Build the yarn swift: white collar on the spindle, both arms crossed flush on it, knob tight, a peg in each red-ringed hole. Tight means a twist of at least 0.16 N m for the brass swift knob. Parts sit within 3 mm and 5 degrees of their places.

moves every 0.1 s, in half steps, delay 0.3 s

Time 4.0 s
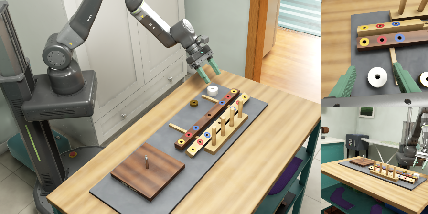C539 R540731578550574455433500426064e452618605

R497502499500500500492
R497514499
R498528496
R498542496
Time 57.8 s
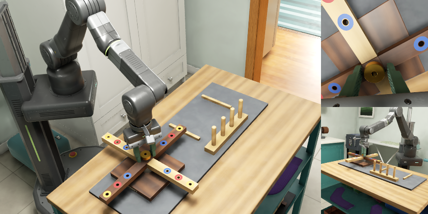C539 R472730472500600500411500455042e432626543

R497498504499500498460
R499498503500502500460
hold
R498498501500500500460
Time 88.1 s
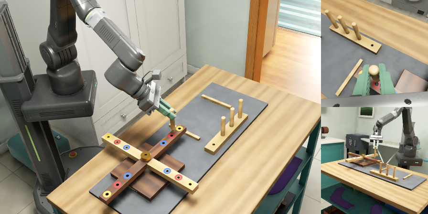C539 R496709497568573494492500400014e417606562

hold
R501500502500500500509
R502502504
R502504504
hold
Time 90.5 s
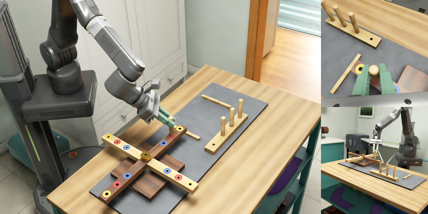C539 R496717497568573495492500400015e420609558

hold
hold
hold
hold
hold
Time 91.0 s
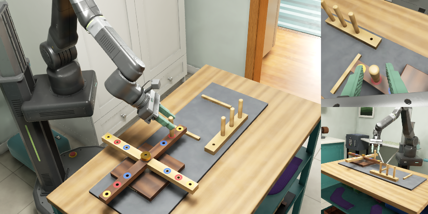C539 R496717497568573495492500400038e420609558

hold
R499476503
R502456504
R523444510498500501500
R553452515
R579482522
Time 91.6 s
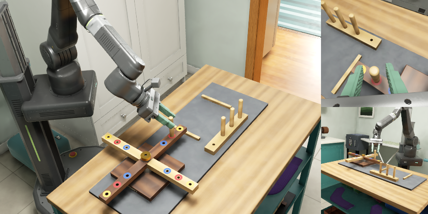C539 R496714497568573495492500400038e419608559

R594518526
R602536528
R601536529
R595534527
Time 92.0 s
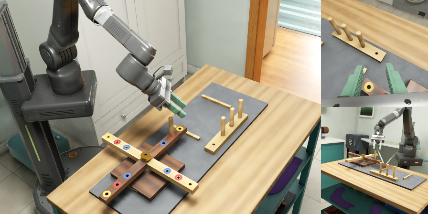C539 R509708501568573494492500400038e421607564

R587530525
R566524520
R544514516
R520504508
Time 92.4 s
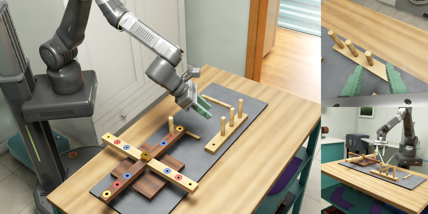C539 R530716506568573494492500400038e436615563

hold
hold
hold
hold
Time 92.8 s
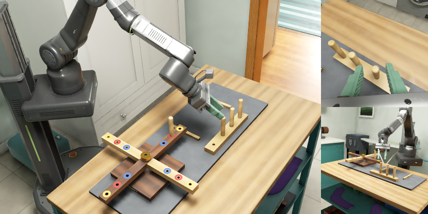C539 R539719508568573494492499400038e443620563

R505514502
R513530500
R515540499
R511538499
R505532502
R501526502
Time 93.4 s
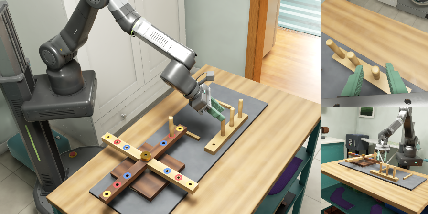C539 R540722508568573494492500400038e445622562

R498514501
hold
hold
R497498504500500500462
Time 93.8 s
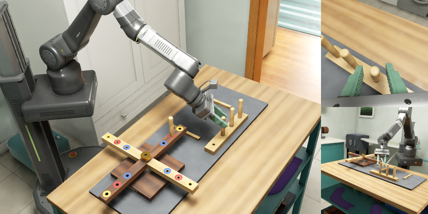C539 R542730508568573494492499400038e449626560

hold
hold
hold
hold
hold
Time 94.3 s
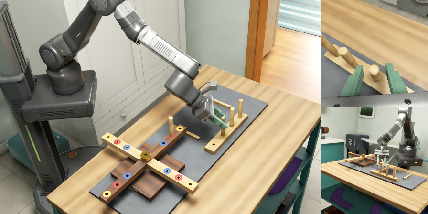C539 R542730508568573494492499400038e449627560

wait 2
R498478501
R498458501
R496444502
R496440500
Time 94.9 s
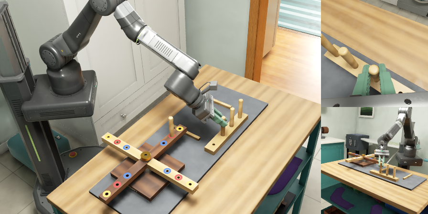C539 R542730508568573494492500400014e449627560

R481430490
R461424477
R437438461
R420460449
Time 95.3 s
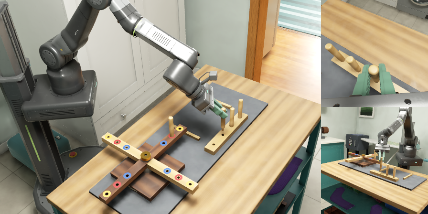C539 R541719508568573494492500400014e445622563

R412482442
R409492441
R409498441
R410496443
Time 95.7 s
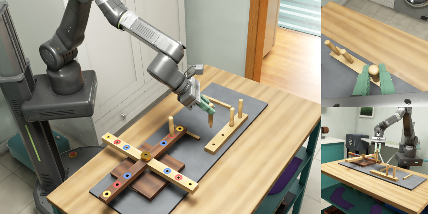C539 R528707498568573494492499400014e435615562

R410498443
R409498441
R409498441
R409498441
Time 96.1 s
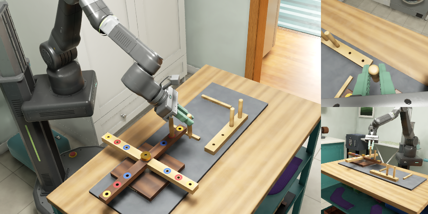C539 R509707485568573494492499400014e426613556

R409500441
R409500441
R410498443
R410498443
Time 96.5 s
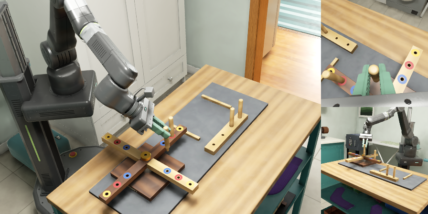C539 R489707472568573494492500400014e418613549

R409498441
R412500442
R415500445
R422504450
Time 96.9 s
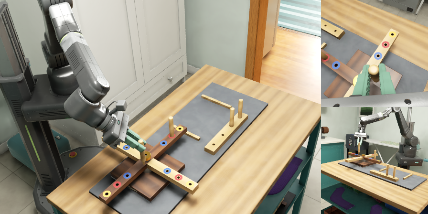C539 R470707459568573494492500400014e410615542

R447516467
R473524482
R491516496
hold
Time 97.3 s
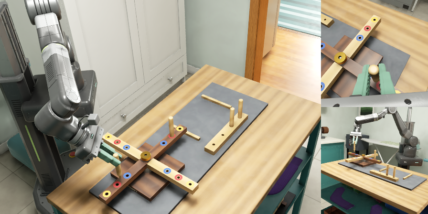C539 R453708447568573494492500400014e402619534

hold
hold
R501500502
hold
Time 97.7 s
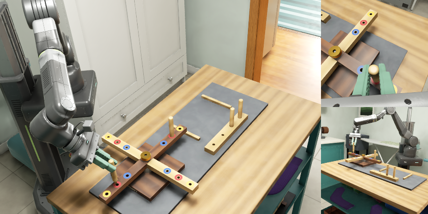C539 R451711446568573494492500400014e401621531

R501500502
R503500501
hold
hold
hold
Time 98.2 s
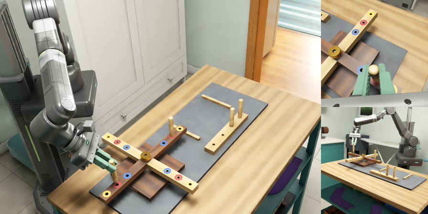C539 R451711446568573494492500400014e401621531

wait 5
R500500504500500500509
R503502505
R503502505
R502502504
R499504503500500500509
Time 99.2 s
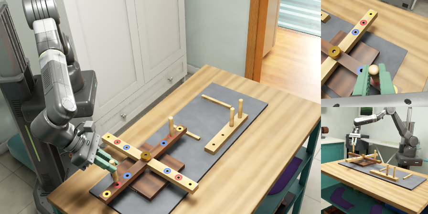C539 R451712446568573494492500400014e401621531

R499506503
R499506503
R501508502
R500510500
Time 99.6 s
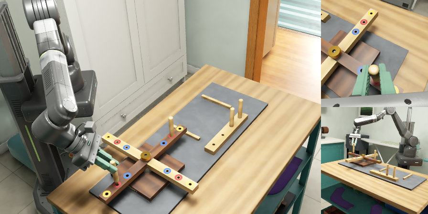C539 R451713446568573494492500400015e401622531

R500512500
R500510500
R501508502
R501506502
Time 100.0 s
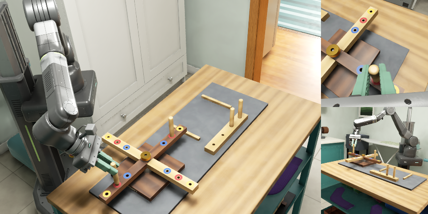C539 R451715446568573494492500400015e401622530

hold
hold
hold
hold
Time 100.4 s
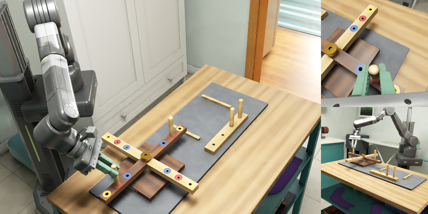C539 R452717446568573494492500400015e402623529

hold
hold
hold
R499498503500500500523
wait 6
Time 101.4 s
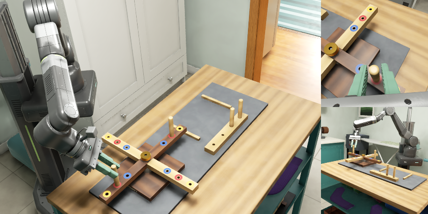C539 R452717446568573494492500400034e402623529

hold
R499478503
R502456504
R517438516
R538438530
R561462548
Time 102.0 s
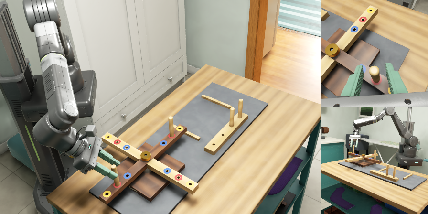C539 R452714446568573494492500400038e401623529

R575494558500498500500
R583512565
R584512567500498500500
R584512567500498500500
